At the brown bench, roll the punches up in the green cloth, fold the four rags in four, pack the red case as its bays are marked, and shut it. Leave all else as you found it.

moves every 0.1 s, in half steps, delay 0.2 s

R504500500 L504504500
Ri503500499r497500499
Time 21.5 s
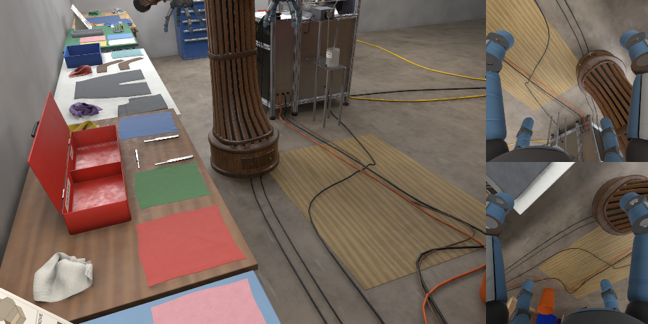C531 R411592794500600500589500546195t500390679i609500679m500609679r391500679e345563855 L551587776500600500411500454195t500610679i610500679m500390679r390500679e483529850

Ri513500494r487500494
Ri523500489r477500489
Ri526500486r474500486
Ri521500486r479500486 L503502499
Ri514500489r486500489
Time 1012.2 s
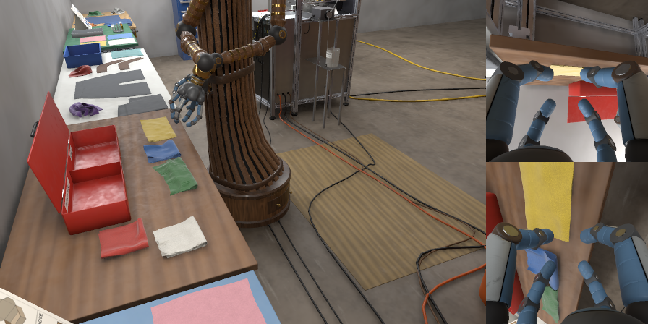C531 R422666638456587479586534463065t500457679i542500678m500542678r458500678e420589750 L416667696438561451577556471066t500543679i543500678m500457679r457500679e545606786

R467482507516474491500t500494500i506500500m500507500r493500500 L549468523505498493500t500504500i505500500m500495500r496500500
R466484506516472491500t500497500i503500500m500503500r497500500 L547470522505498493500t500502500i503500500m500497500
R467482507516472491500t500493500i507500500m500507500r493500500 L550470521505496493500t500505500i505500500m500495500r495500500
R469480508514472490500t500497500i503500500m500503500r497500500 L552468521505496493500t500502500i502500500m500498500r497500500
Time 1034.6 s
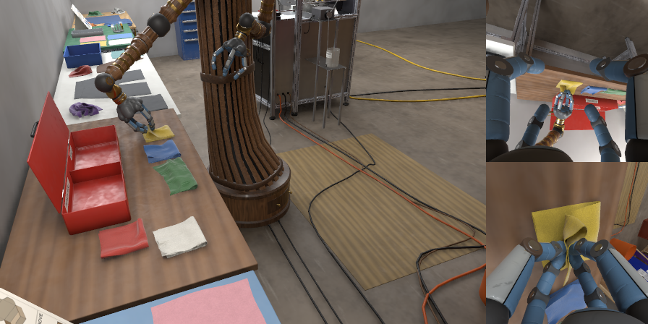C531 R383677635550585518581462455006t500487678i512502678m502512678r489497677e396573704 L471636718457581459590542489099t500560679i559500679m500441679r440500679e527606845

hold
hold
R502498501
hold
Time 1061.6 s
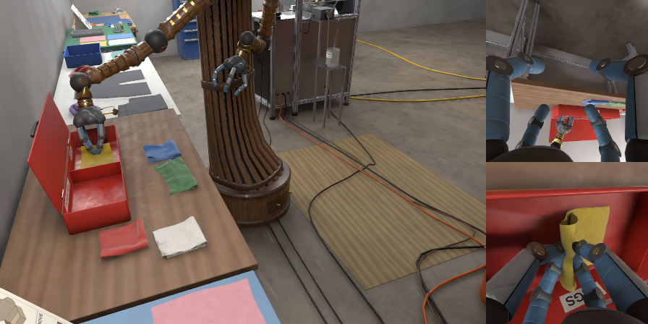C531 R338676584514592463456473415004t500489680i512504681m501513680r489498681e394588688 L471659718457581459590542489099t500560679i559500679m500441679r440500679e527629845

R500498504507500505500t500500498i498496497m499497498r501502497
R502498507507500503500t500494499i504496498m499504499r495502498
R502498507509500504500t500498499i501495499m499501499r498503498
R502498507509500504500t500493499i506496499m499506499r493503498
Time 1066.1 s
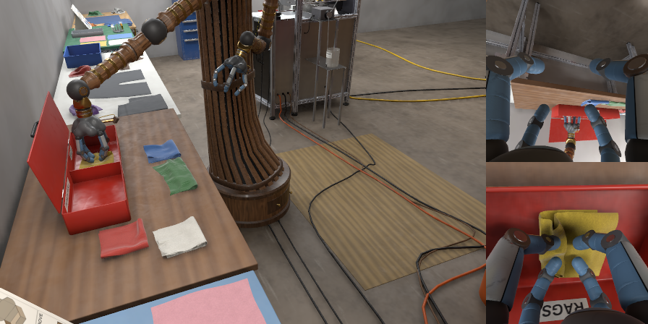C531 R340680575503600492457494410034t500473677i527500677m500526677r475499675e402571654 L471659718457581459590542489099t500560679i559500679m500441679r440500679e527629845

R503494510r494501503
R501488515i502500501m500502500
R499484519502500501500
R499484519r497500501
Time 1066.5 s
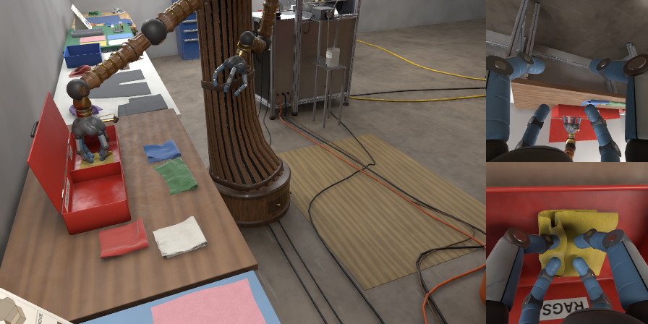C531 R340679576503600492457494410039t500470678i529500678m500529678r472500677e401572656 L471659718457581459590542489099t500560679i559500679m500441679r440500679e527629845

R499488521502500501500t500498500i502500500m500502501r497500501
R498492523504500501500t500497500i503500500m500503501
R496494522t500492501i508500501m500508501r493500501
R494496521502500501500t500497500i504500500m500504500r497500500
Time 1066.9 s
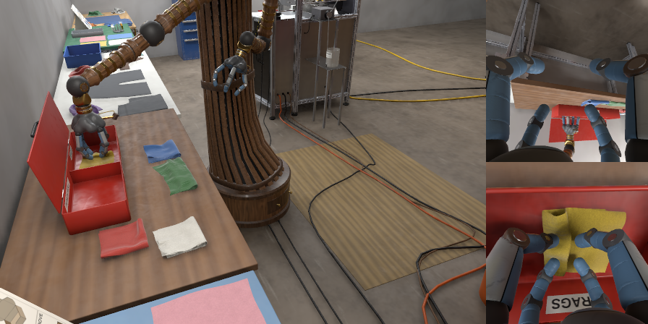C531 R339677580502600494457495410042t500469679i531500678m500531678r468500678e397575664 L471659718457581459590542489099t500560679i559500679m500441679r440500679e527629845

R495496524502500501500t500494500i507500500m500507500r493500500
R496496522504500501500t500498500i502500500m500503500r498500500
R495498524t500495500i505500500m500505500r495500500e503506503
R497498520502500501500t500498500i503500500
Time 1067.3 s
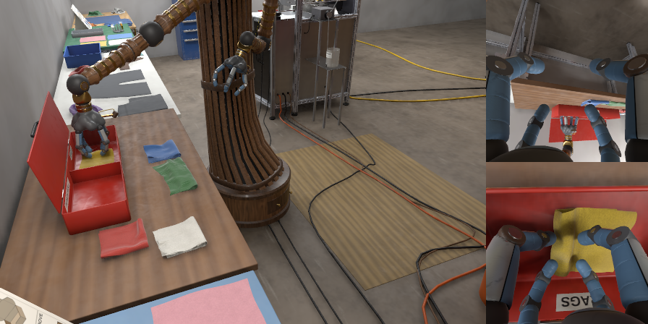C531 R337676584501600496458497409056t500462679i538500679m500537679r462500679e395576668 L471659718457581459590542489099t500560679i559500679m500441679r440500679e527629845

R498500523t500496500i504500500m500504500r496500500
R496498522502500501500
R496498522i503500500m500503500r498500500
R495498519502500501500t500499500
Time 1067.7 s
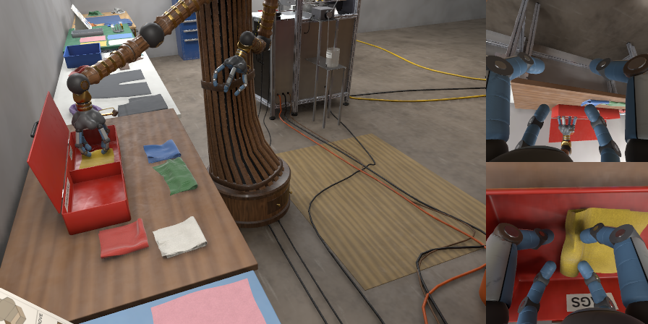C531 R336677589501600497458498409064t500458679i542500679m500542679r458500679e395578672 L471659718457581459590542489099t500560679i559500679m500441679r440500679e527629845

R497498514i501500500
hold
hold
hold
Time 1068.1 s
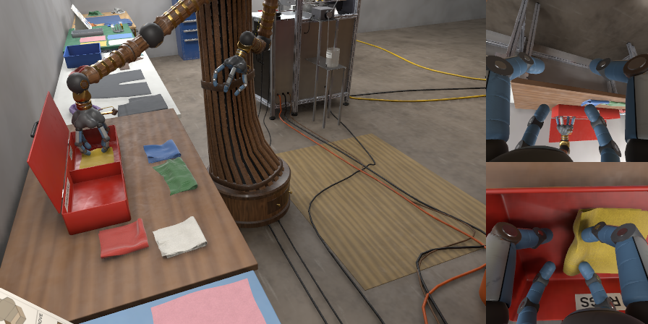C531 R334677592501600498458499409068t500457679i544500679m500544679r457500679e394579675 L471659718457581459590542489099t500560679i559500679m500441679r440500679e527629845

hold
hold
R504496501
hold
R503496503
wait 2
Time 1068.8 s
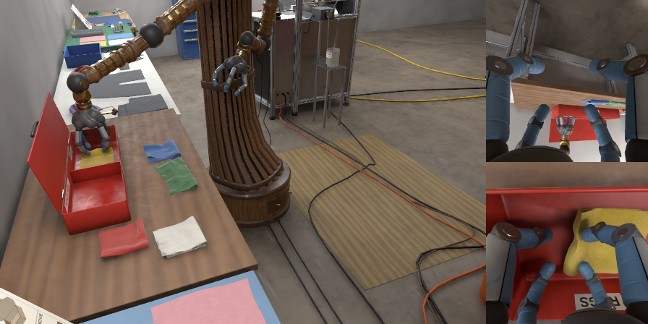C531 R335677592501600498458499409068t500457679i544500679m500544679r457500679e394579675 L471659718457581459590542489099t500560679i559500679m500441679r440500679e527629845

R503500503t500503500i498500500m500497500r502500500
R502504505502500501500t500503499i497500499m500496499r503500499
R502506507t500507498i491500497m500490497r509500497
R500504506502500501500t500504500i496500500m500496500r504500500
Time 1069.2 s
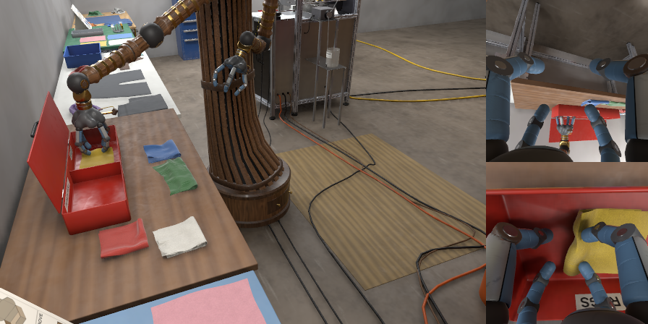C531 R335677592501600499458499409065t500458679i543500679m500543679r458500679e394579675 L471659718457581459590542489099t500560679i559500679m500441679r440500679e527629845

R499502508t500503501m500497501
R501500509t500502501i499500502m500499502r501500502
R501498509t500504501i497500501m500496501r503500501
R501498509t500505500i496500500m500495500r504500500
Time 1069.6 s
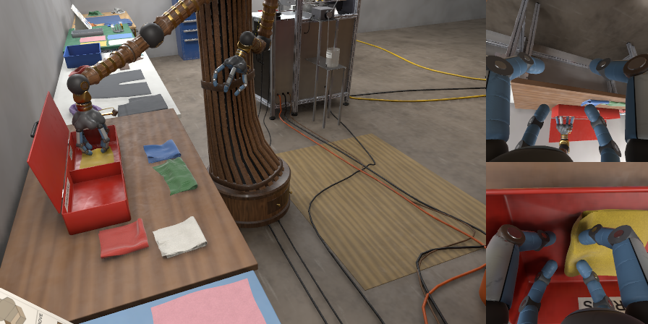C531 R334678593501600500458500409055t500463679i538500678m500537679r462500678e394579674 L471659718457581459590542489099t500560679i559500679m500441679r440500679e527629845

R502498507t500504500i495500500m500495500r505500500
R502500507t500505500i495500500m500494500r505500500
R499500508i495500500r505500500
R499500508t500502499i497500499m500496499r503500499
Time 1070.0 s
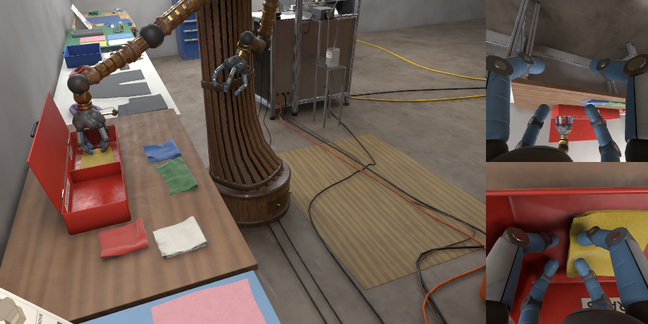C531 R334679595501600500458500409044t500468679i534500679m500532679r467500679e393580676 L471659718457581459590542489099t500560679i559500679m500441679r440500679e527629845

Rt500506498i492500497m500491497r508500497
Rt500500499i498500500m501500500r501500500
R504496501t500499501
Rm500504501
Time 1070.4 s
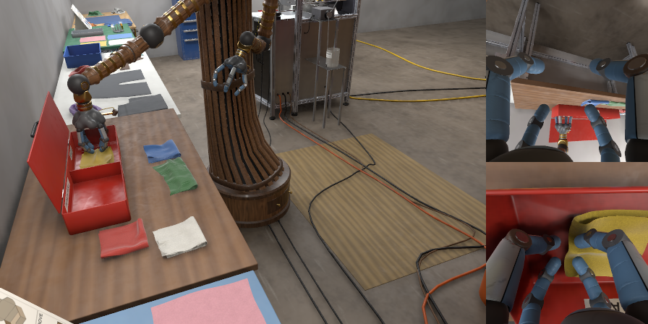C531 R333679596501600500458500409032t500474678i528500678m500525678r473500677e393580677 L471659718457581459590542489099t500560679i559500679m500441679r440500679e527629845

hold
hold
R504486501t500498500i502500500m500502500r498500500
R504474501t500497500m500503500r497500500
R504468501497500501500t500496500i504500500m500504500r496500500
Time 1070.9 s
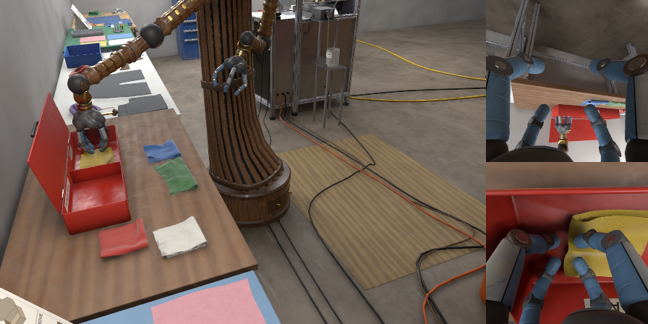C531 R333679596501600500458500409038t500471679i529500679m500529679r471500679e393580677 L471659718457581459590542489099t500560679i559500679m500441679r440500679e527629845

R504468501t500498500i502500500m500502500r498500500
R502470501t500497500i504500500m500504500r496500500
R505470493499500497500m500503500
R513480466m500502500
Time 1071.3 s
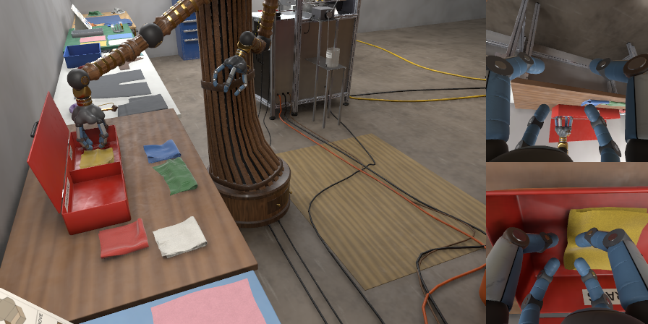C531 R333673596500600499458499409045t500468679i532500679m500532679r468500679e391580681 L471659718457581459590542489099t500560679i559500679m500441679r440500679e527629845

R521492439496500499500
R528496425496500500500
R526496431496500500500
R518496458
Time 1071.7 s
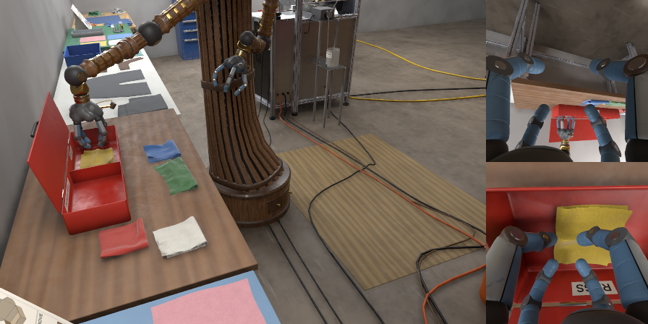C531 R335670589502600497458498409049t500466679i534500679m500535679r465500679e392577675 L471659718457581459590542489099t500560679i559500679m500441679r440500679e527629845

R507494488498500499500
hold
hold
hold
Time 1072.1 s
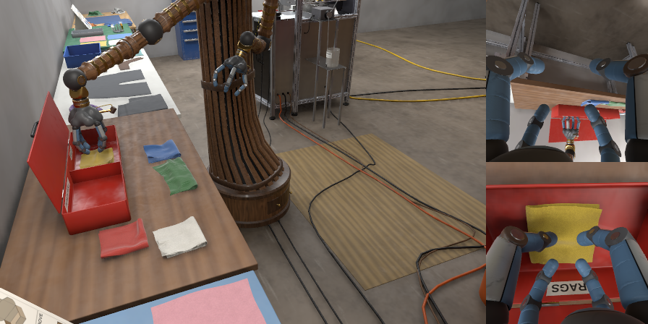C531 R339669578502600495457497410049t500466679i535500679m500535679r465500679e395573665 L471659718457581459590542489099t500560679i559500679m500441679r440500679e527629845

hold
R504514501
R504530501502500501500
R506536502504500501500
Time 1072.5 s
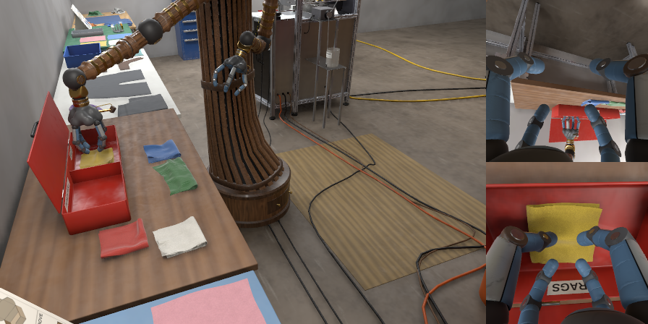C531 R338669579502600495457496410049t500466679i535500679m500535679r465500679e395573666 L471659718457581459590542489099t500560679i559500679m500441679r440500679e527629845

R504532501
R503524503
R505512504
R505506504
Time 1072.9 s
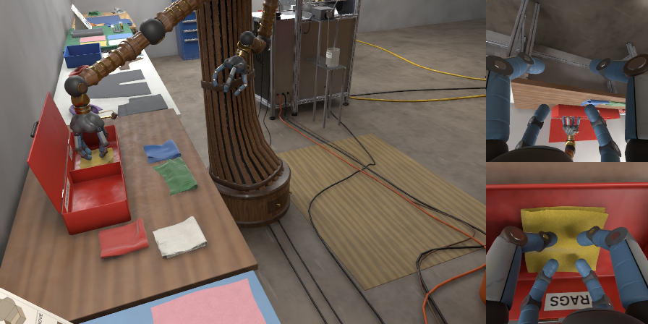C531 R339677578502600497458498409049t500466679i535500679m500535679r465500679e400571657 L471659718457581459590542489099t500560679i559500679m500441679r440500679e527629845

R505506504
R505504504
Rr500500501
Rt500499500
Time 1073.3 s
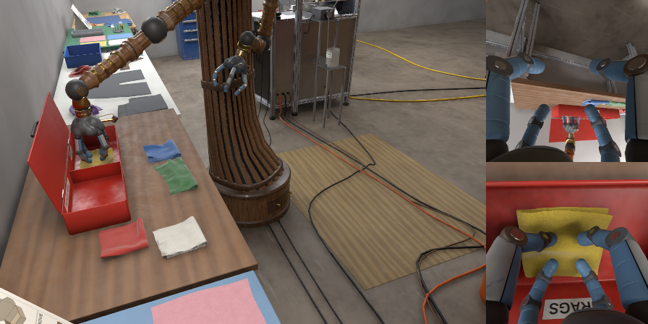C531 R338680578502600496458498409049t500466679i535500679m500535679r466500678e404569651 L471659718457581459590542489099t500560679i559500679m500441679r440500679e527629845

hold
Re499508508
R503502510r499500501
R503502516
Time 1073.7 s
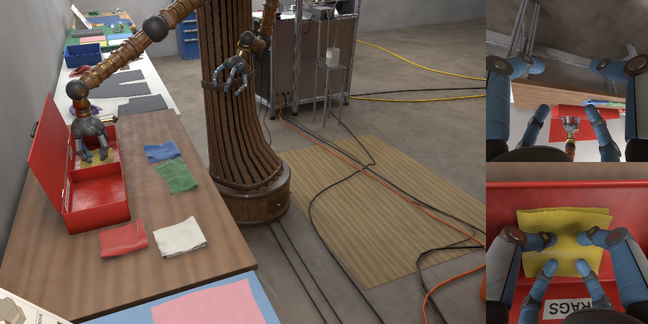C531 R338680578501600497458498409049t500466679i535500679m500535679r466500678e405568649 L471659718457581459590542489099t500560679i559500679m500441679r440500679e527629845

R501502520
R500502522
R502502518t500498501r496498502
R504502512500500500500
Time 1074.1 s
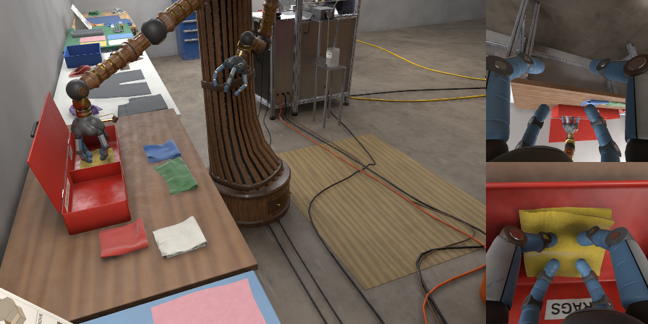C531 R338680580501600497458498409048t500467678i535500679m500535679r468502678e401572656 L471659718457581459590542489099t500560679i559500679m500441679r440500679e527629844

Rt500497501r495497502
hold
R506502507r495497502
R507500503t500497502
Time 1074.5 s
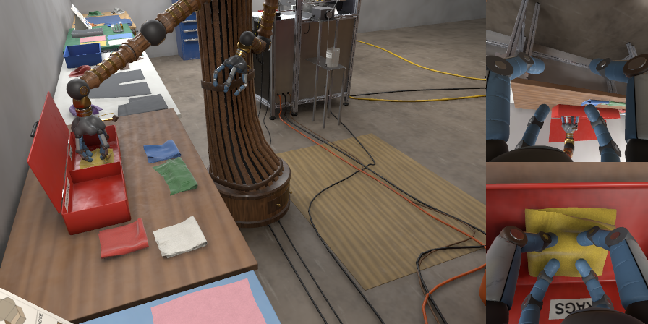C531 R338680581501600497458497409049t500466678i535500679m500535679r467501678e400573659 L471659718457581459590542489099t500560679i559500679m500441679r440500679e527629845

R510500497r495497502
R511500493498500499500r495497502
R511496493
R510478495
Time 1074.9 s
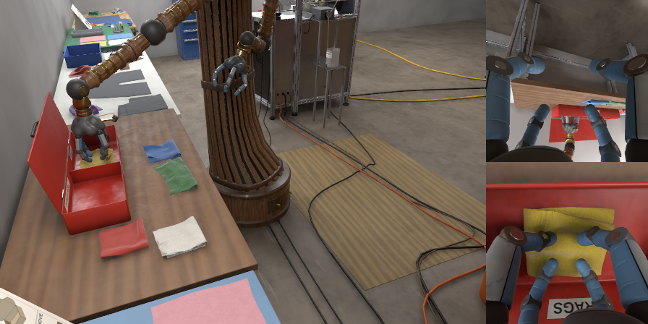C531 R338679580501600497458498409051t500464680i535500679m500535679r465499679e400573658 L471659718457581459590542489099t500560679i559500679m500441679r440500679e527629845

R509456499498500499500r498501501
R504444506t500501499r501502499
R504440508t500500499i502500500m500502500
R509432504499500497500t500499499i503500500m500503500e485498529
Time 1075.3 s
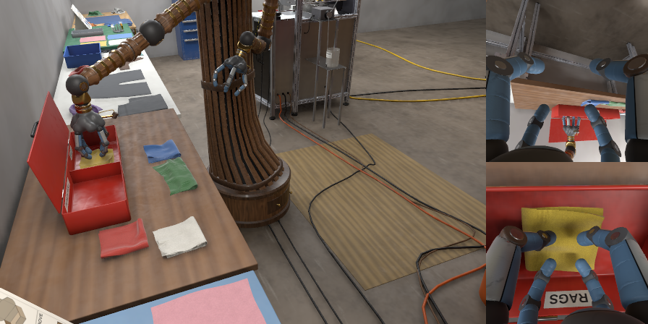C531 R339674578501600496458497409052t500463680i535500679m500534679r462498681e397574662 L471659718457581459590542489099t500560679i559500679m500441679r440500679e527629845

R515424501r500501499e486496527
R516422502t500497499i504500500m500504500r497501499e485490524
R515424501t500497500e486484516
R510452502t500498500
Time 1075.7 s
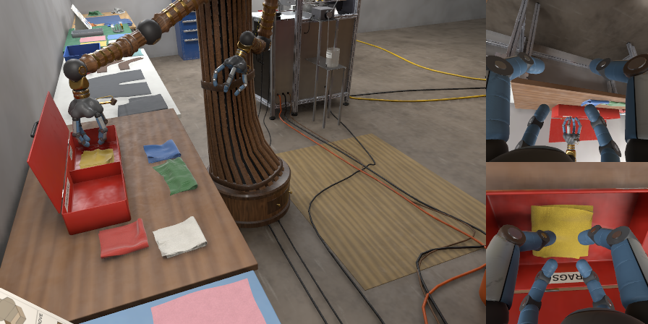C531 R341659579501600495458496409055t500463679i537500679m500537679r463500679e392575672 L471659718457581459590542489099t500560679i559500679m500441679r440500679e527629845

hold
hold
hold
hold
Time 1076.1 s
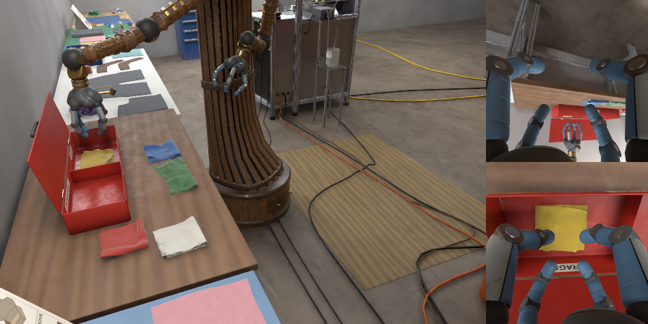C531 R342651579502600495458497409060t500460679i540500679m500540679r460500678e390573675 L471659718457581459590542489099t500560679i559500679m500441679r440500679e527629845

hold
R523496507499484502500t500499500i501500500m500501500r499500500
R546496509499468502500t500498500m500502500r498500500
R556496510501462503500
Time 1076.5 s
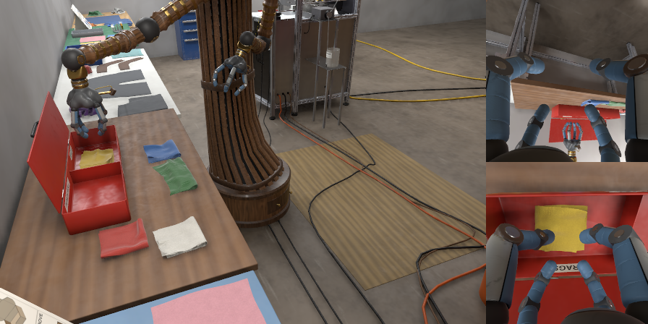C531 R343651579502600495459497409060t500460679i540500679m500540679r460500678e390573675 L471659718457581459590542489099t500560679i559500679m500441679r440500679e527629845

R554494510502462501500t500498500i502500500m500502500r498500500
R554496510502462501500t500499500
R552498509502462501500t500499500i502500500r498500500
R554496510502462501500m500501500
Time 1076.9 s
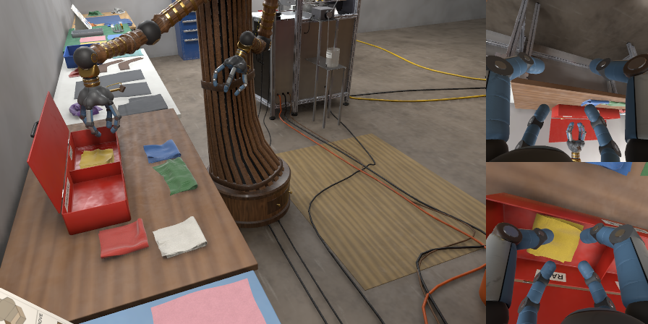C531 R354650581501600496487497401064t500458679i541500679m500542679r458500679e389577681 L471659718457581459590542489099t500560679i559500679m500441679r440500679e527629845

R554496510504462501500t500498500i502500500m500502500
R552496509504462501500
R553496507502462501500t500498500i502500500m500502500r498500500e504510506
R554496510502464501500
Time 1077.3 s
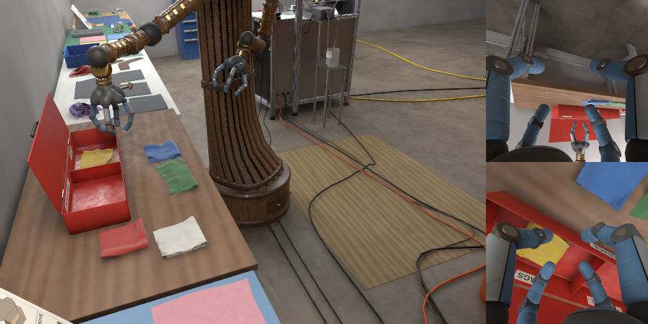C531 R365650583500600498516498401067t500457679i543500679m500543679r457500679e389579686 L471659718457581459590542489099t500560679i559500679m500441679r440500679e527629845

R554498510502464501500r499500500
R550508510503464499500
R548520509501466498500
R548526509500468500500
